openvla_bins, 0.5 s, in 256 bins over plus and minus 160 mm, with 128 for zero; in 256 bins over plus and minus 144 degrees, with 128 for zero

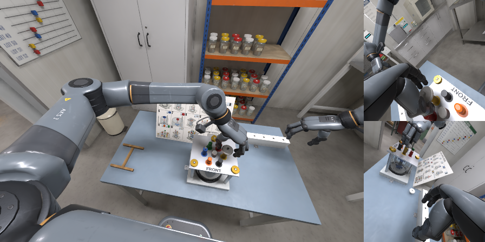R 503 77 545, -1 67 74, -87 -37 33, 62, tips 17 7 123, 27 86 125, 6 86 124, -13 40 67. L 173 106 477, 1 68 74, -91 -29 29, 45, tips 17 -15 124, 26 -76 125, 6 -76 125, -13 -42 57. Base. Head 10 48. Camera 672, 0 -67 -74

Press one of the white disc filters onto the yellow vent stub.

128 128 128 128 128 128 164 128 128 128 128 128 128 128 128 128 128 128 128 128 119 119 128 128 129 130 128 127 128 128 128 128 128 128 128 128 129 133 128 128 128 128 128
